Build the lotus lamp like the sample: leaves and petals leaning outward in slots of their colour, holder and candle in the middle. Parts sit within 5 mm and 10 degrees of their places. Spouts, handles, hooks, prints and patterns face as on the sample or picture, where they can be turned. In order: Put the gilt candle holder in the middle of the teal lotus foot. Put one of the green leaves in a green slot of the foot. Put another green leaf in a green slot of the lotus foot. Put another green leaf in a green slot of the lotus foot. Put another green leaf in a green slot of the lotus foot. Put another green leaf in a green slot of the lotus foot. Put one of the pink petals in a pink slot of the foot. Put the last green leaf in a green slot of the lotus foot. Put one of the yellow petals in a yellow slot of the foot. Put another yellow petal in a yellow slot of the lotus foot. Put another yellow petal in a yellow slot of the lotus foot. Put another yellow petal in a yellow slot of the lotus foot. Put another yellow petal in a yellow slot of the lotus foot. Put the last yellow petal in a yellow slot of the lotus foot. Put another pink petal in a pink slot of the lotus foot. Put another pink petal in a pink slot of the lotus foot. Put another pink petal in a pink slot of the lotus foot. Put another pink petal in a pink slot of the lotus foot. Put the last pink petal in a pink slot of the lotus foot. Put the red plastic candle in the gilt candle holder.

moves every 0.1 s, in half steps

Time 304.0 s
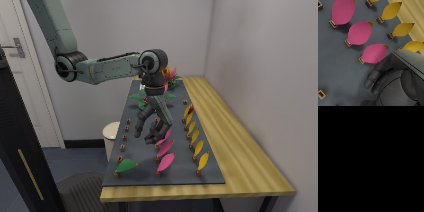C528 R487599373444578473578561513024t519535649i531578650m508577650r487549580e419547414

R490536416496506507500
R494538431496506509500
R491538451496504509500
R486532469498502510500
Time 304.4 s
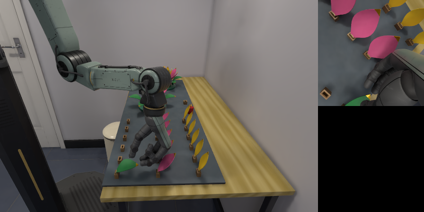C528 R484607357437574474574566509024t519535649i531578650m508577650r487549580e424544408

R477526483498502510500
R465522491500502512500
R454520497501502516500
R451518500502500519500
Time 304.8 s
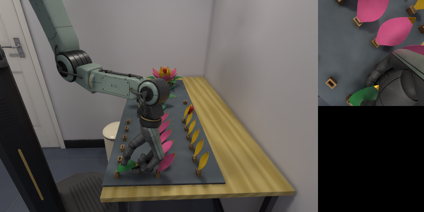C528 R476612355430567476567574507024t519535649i531578650m508577650r487549580e425544407

R463516501502498519500
R480510500501498515500
R492502500500498508500
R498500502
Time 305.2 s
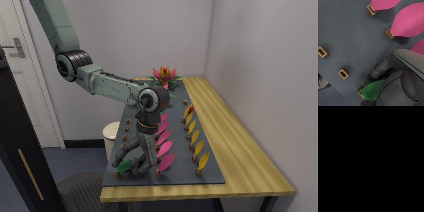C528 R470614355423559476559580509024t519535649i531578650m508577650r487549580e425544406

hold
hold
Rt500504500i500498500m500496500
Rt500506500i500496500m500494500
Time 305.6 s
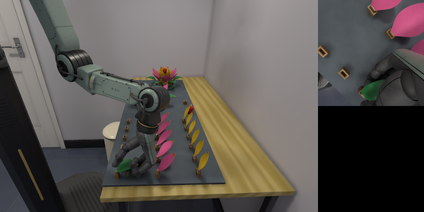C528 R470614355423559475559580509022t519535649i531577650m508577650r487549580e425544406

Ri500496500
Rt500505500i500496500m500494500
Rt500505500i500496500m500494500
Rt500505500i500496500m500494500
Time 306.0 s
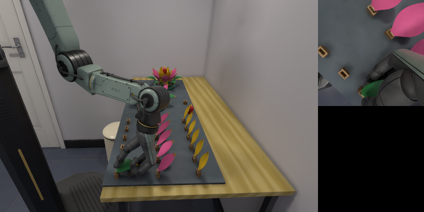C528 R470614355423559475559580509009t520542649i531572650m508569650r487549580e425544406

Rt500505500i500495500m500494500
Rt500505500i500495500m500495500
Rt500505500i500495500
Rt500500499i500495500m500499499
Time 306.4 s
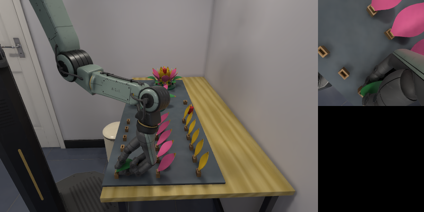C528 R470614355423559475559580509000t520547649i531566650m508564651r487549580e425544406

Rt500503499i500499500m500497499
Rt500507498i499498499m500495498r500500498
Rt501511497i499498498m500494497r500500496
hold
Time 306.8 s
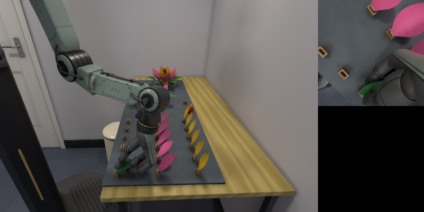C528 R470614355423559475559580509000t520548649i531565650m509563651r487549578e425544406

R500492500i499497499r500500496
R500474500t500509497r500500497
R501460504500502500500r500500497
R502454511500504500500r500501497
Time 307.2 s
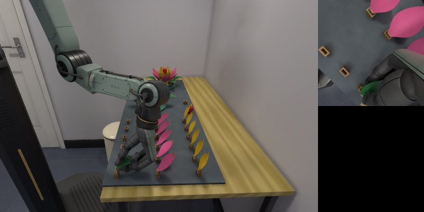C528 R471609355423559476559580509000t520548649i530566650m509563650r487549573e425544406

R507458526500508498500
R514466552503518496500r500501497
R521476578503526495500
R524486591503530495500r500501497
